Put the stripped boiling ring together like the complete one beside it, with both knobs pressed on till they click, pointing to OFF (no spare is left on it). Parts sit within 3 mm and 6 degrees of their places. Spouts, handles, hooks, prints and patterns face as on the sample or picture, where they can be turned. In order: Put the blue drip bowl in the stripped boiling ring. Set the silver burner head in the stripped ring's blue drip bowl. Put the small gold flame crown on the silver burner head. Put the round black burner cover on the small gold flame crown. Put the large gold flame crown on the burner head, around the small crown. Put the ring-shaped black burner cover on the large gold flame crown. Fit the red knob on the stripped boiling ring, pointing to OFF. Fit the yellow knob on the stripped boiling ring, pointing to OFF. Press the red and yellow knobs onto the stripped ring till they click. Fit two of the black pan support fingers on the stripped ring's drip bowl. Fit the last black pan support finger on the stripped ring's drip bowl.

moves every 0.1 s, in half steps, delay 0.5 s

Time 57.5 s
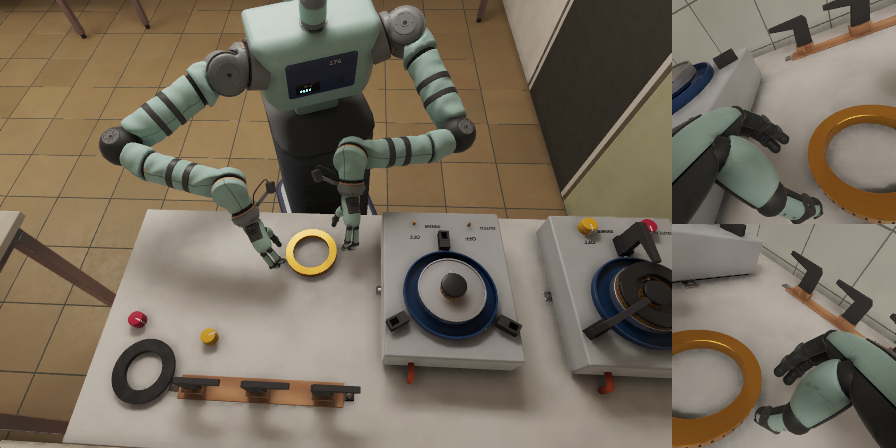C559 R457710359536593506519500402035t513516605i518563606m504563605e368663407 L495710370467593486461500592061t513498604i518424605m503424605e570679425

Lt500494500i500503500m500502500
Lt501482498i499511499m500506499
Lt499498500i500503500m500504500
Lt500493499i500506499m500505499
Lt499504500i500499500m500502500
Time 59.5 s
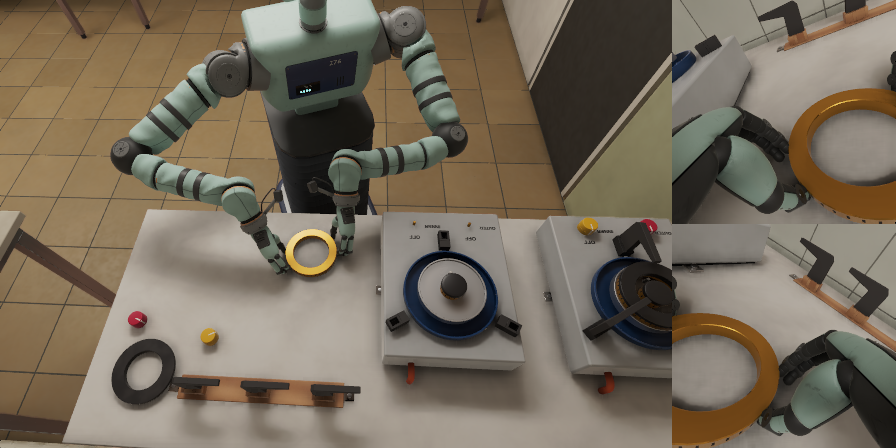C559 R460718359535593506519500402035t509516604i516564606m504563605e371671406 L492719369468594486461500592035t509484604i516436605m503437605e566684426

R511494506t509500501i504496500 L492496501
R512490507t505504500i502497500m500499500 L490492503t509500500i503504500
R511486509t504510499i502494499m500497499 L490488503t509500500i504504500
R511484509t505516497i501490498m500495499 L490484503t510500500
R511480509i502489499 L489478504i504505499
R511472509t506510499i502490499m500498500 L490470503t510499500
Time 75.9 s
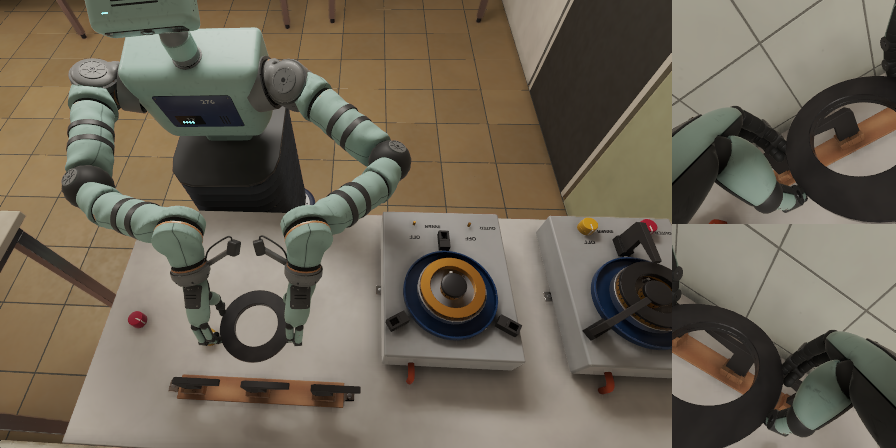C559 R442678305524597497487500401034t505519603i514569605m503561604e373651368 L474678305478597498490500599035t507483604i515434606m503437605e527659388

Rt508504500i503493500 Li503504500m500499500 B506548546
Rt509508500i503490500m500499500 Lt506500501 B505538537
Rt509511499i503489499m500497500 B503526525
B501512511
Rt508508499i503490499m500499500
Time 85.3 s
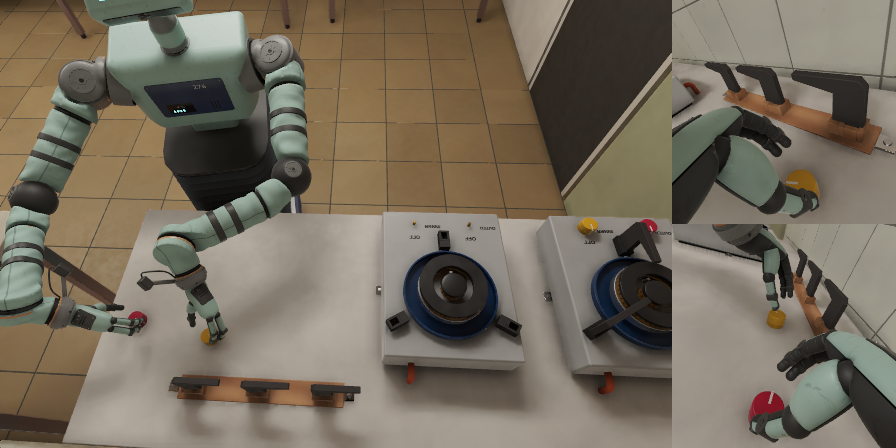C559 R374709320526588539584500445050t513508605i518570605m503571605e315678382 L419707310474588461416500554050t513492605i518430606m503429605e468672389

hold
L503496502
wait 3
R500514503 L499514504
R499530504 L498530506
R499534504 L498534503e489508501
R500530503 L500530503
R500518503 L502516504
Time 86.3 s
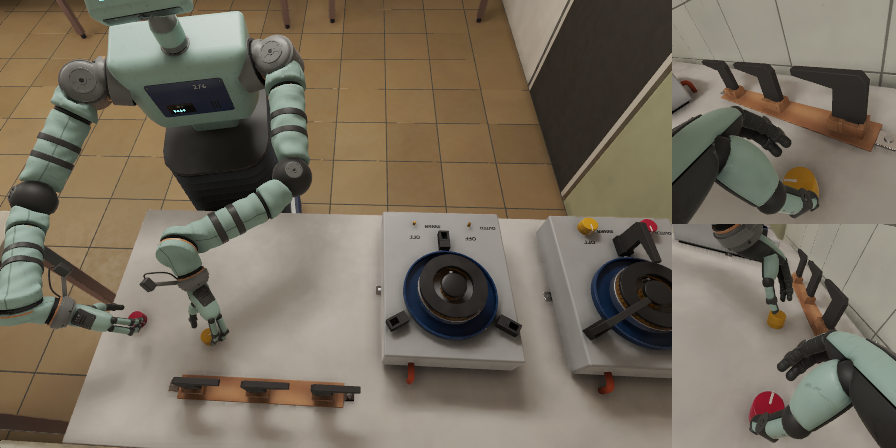C559 R374709320526588539584500445050t513508605i518571605m503571605e315678382 L419709310474588461416500555050t513492605i518430606m503429605e468672389

L502504504500500500500
hold
L500496503
hold
hold
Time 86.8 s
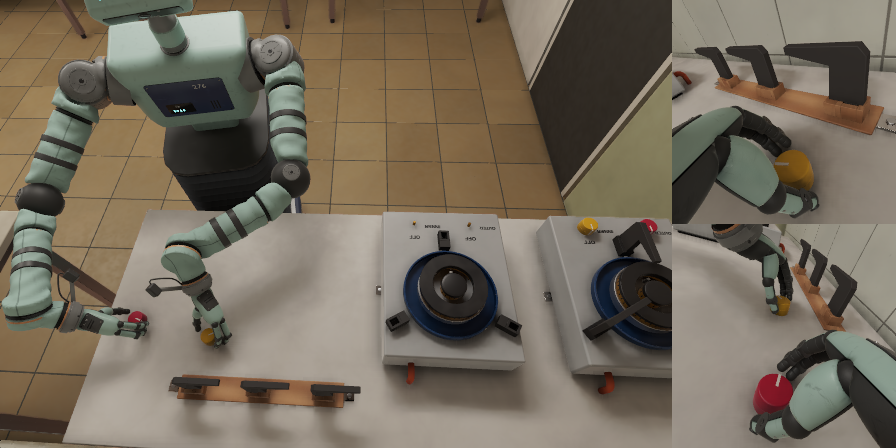C559 R374717320526588539584500445050t513508605i518571605m503571605e316682383 L419717310474588461416500555050t513492605i518430606m503429605e467674390

hold
R500494503 L500496503
hold
R500496503
L502496504
hold
Rt500506500i500495500m500495500 Lt500495500i500505500m500505500
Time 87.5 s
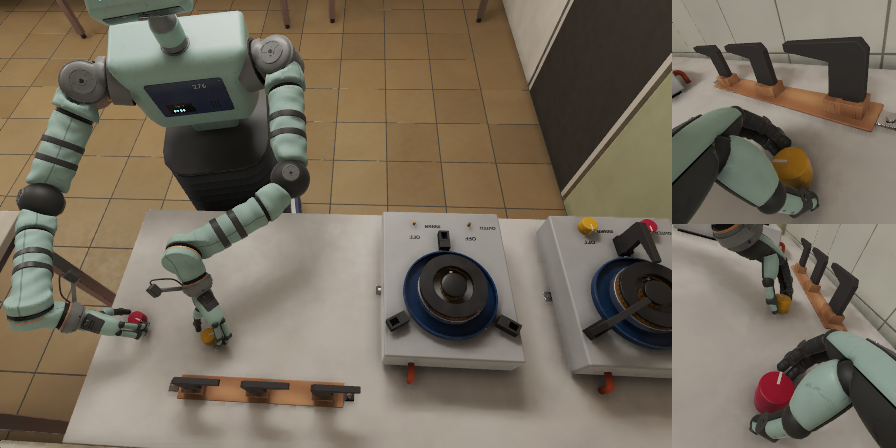C559 R374717320526588539584500445050t513508605i518571605m503571605e317682383 L419718310474588461416500555050t513492605i518430606m503429605e467675390

hold
Ri500495500m500495500 Lm500505500
Rt500504500i500495500m500495500 Lt500496500i500505500m500505500
Rt500504500i500495500m500494500 Lt500496500i500506500m500505500
Rt500504500i500495500m500494500 Lt500496500i500506500m500505500
Rt500504500i500495500m500494500 Lt500495500i500506500m500505500
Rt500499500i500495500m500494500 Lt500495500i500506500m500505500
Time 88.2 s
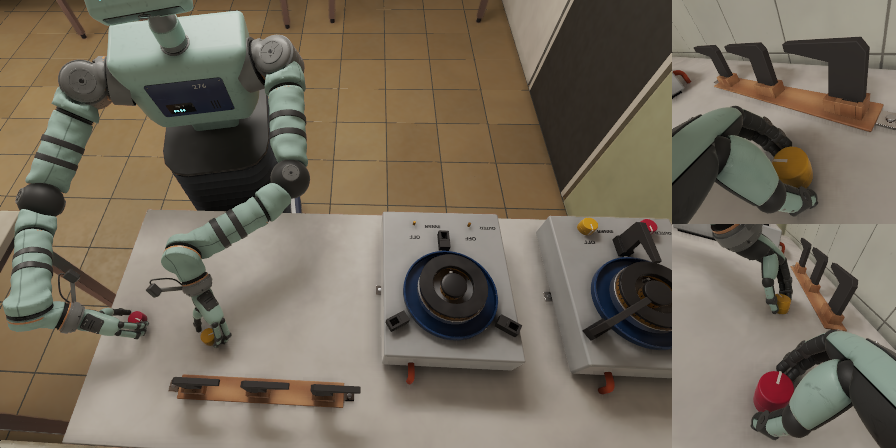C559 R373717320526588539584500445043t513512605i518567605m503567606e317682383 L419718311474588461416500555044t513489605i518433606m503433605e467675390

Rt500503499i500498499m500499499 Lt500499500i500502500m500501500
Rt500511498i500496499m501498499 Lt500493498i499505498m500501499
Rt501518496i500493498m501497498 Lt501486497i499508498m501503499
Rt501518496i500491498m500495498 Lt501481495i499511497m501505498
R502490504i499490498m500494498 L500490503t501483496
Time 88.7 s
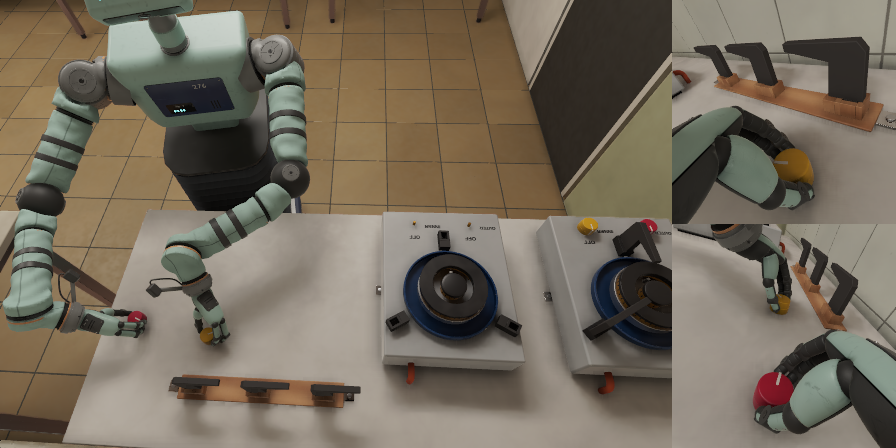C559 R373717320526588539584500445032t513516605i518561605m503560606e317682383 L419718310474588461416500555033t513485605i518439606m503439605e467675390

R502478504 L500478503t501483496i499512497m500506498
R500476503 L504468505500506500500
R500486503 L507462510500520500500
R500494503502500501500 L507458513500530500500
L508454516500534500500
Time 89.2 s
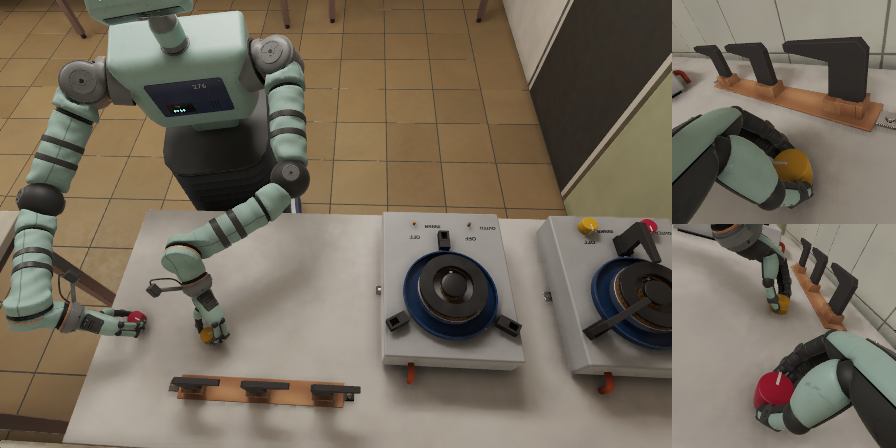C559 R373717320526588539584500445029t513518604i518560605m504559605e317682383 L419718310474588461416500555029t513483604i518441605m503440605e467675390

L509452517500536500500
L508452516500536500500e549472505
L508452516500536500500
L508450516500536500500
R517490508499508502500 L508450516500536500500
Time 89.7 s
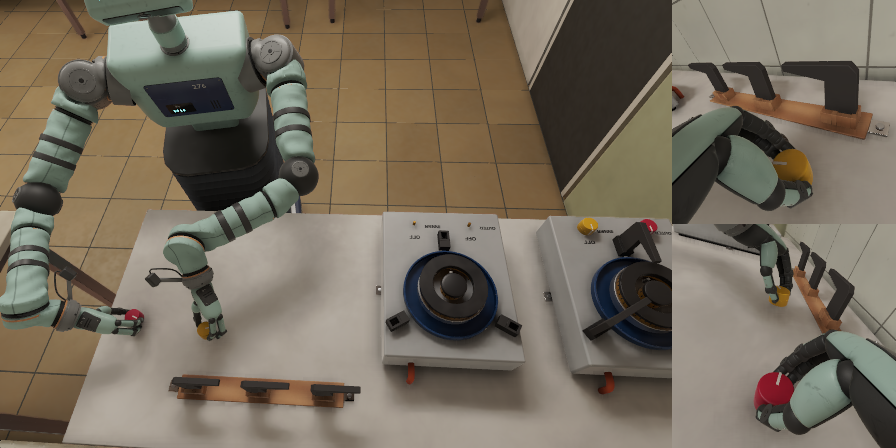C559 R373714320525588540584500445029t513518604i518559605m503559605e316680382 L419710312469588464424500565029t513483604i517442605m503441605e474672390

R544480519499522502500 L508452516500536500500
R562472528500530500500 L506452515502536501500
R571468532498534499500 L506452515502536501500
R572468531498536499500 L509452515500536500500
R572468531501536498500 L509452515500536500500
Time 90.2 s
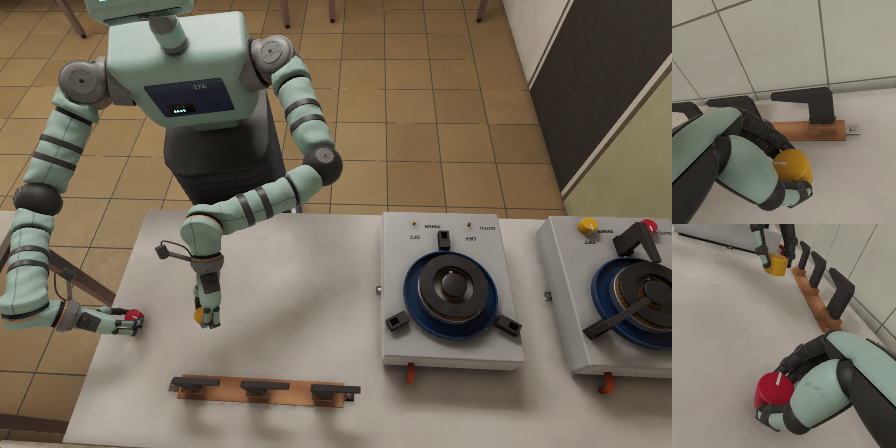C559 R373714320525588540584501445029t513518604i518559605m503559605e316681382 L421697316460588477451501587029t513483604i517442605m503441605e487665392

R574468532501536498500 L506452515500536500500
R574468532501536498500 L505452514500536500500
R574468532501536498500 L505452516500538500500
R572466531498536499500 L506452515500536500500
R572468531498536499500 L506452515500536500500
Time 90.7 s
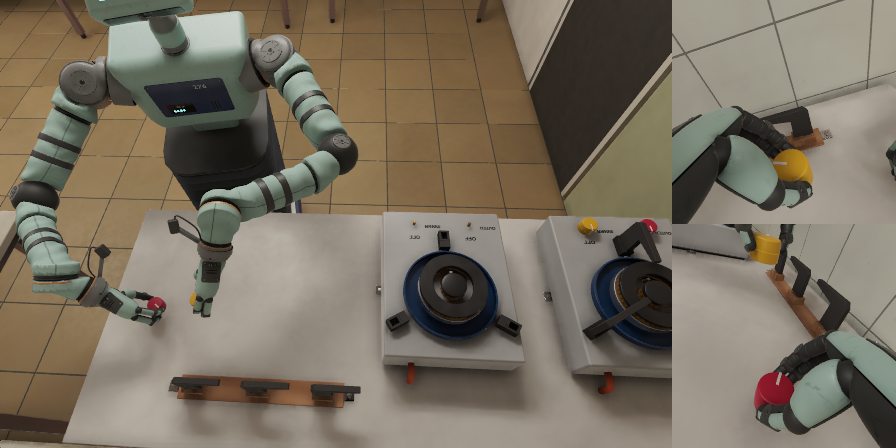C559 R390708326534589530565501424029t513518604i518559605m503559605e312682385 L422685320454589492483500599029t513483604i517442605m503441605e496659395

R572468531501536498500 L503452515500536500500
R572468531501538498500 L503452515500536500500
R574468532500538500500 L503452515500536500500
R574468532500536500500 L505452516500536500500
R572468531500536500500 L503452515500536500500
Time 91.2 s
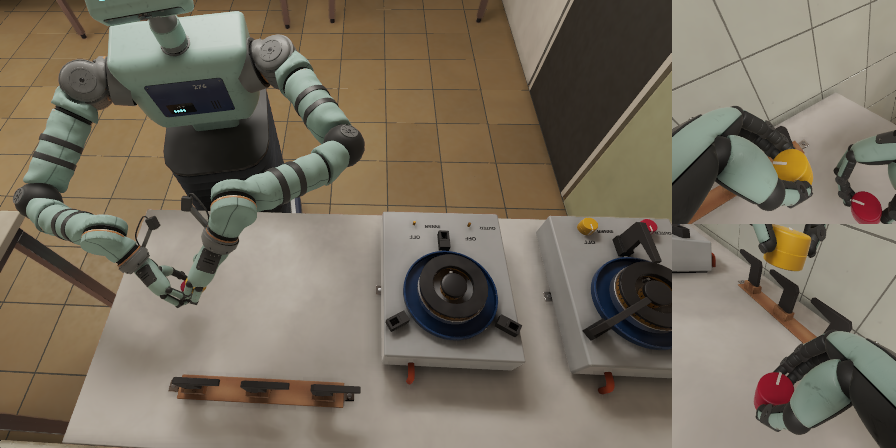C559 R410700334543589517536500407029t513518604i518559605m503559605e318680381 L424672324454589508518500598029t513483604i517442605m503441605e498654396

R568468530500534500500 L503452515500536500500
R562472528498532499500 L502452517500536500500
R543480520498524499500 L501452516500536500500
R517490511 L501454516500536500500
L498458516500534500500
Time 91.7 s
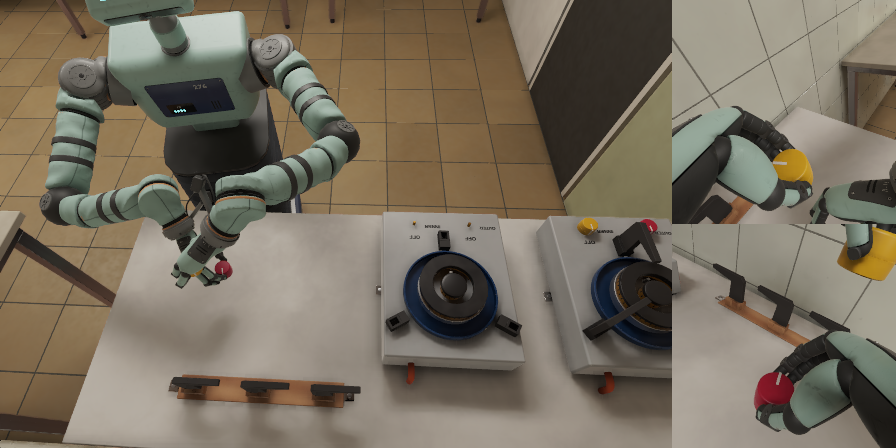C559 R431692341547588501502500400029t513518604i518559605m503559605e340676375 L425660329460589523551500586029t513483604i517442605m503441605e495649394

L497462513500528500500
L500472510498518499500
hold
hold
L499498504501500498500
